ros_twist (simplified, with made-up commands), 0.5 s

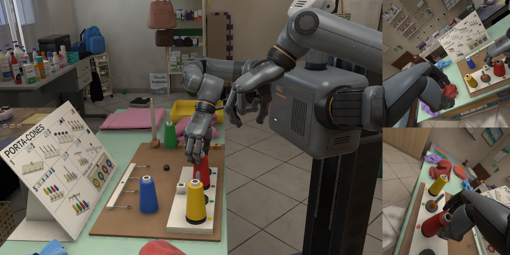R 422 -28 135, 2 1 -100, 76 66 2, 44, tips 16 16 124, 26 76 125, 6 76 125, -13 42 57. L 391 218 341, 0 0 -100, -97 24 0, 34, tips 17 -21 124, 26 -72 124, 6 -73 125, -13 -40 66. Camera 749 888 623, -29 -88 -37, -95 32 -3

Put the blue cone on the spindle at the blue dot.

right_twist: {linear: {x: 0.115, y: 0.025, z: 0.097}, angular: {x: 0.00, y: 0.00, z: -0.43}}
right_gripper: {position: 0.057}
right_thumb: {thumb_x: 0.000, thumb_y: -0.005, thumb_z: 0.000}
right_index: {index_x: 0.000, index_y: 0.008, index_z: 0.000}
right_middle: {middle_x: 0.000, middle_y: 0.008, middle_z: 0.000}
right_ring: {ring_x: 0.000, ring_y: -0.004, ring_z: 0.016}
left_twist: {linear: {x: 0.000, y: 0.000, z: 0.000}, angular: {x: 0.00, y: 0.00, z: 0.00}}
left_gripper: {position: 0.034}
left_thumb: {thumb_x: 0.000, thumb_y: 0.000, thumb_z: 0.000}
left_index: {index_x: 0.000, index_y: 0.000, index_z: 0.000}
left_middle: {middle_x: 0.000, middle_y: 0.000, middle_z: 0.000}
left_ring: {ring_x: 0.000, ring_y: 0.000, ring_z: 0.000}
